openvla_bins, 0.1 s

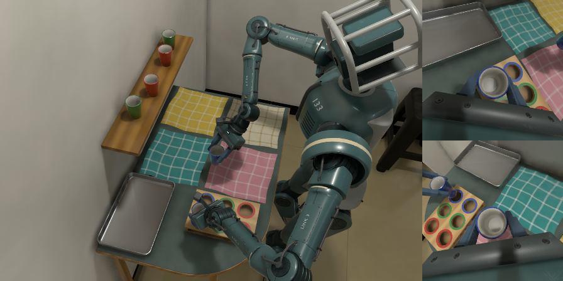R 17 51 1429, -56 73 39, -51 -68 52, 55. L -43 250 1333, -40 6 92, 81 -45 38, 54. Base. Camera 2064, 2 -62 -78

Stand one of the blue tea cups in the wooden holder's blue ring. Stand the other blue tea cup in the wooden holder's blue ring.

128 128 128 128 128 128 119 129 128 129 128 128 128 116 128 128 128
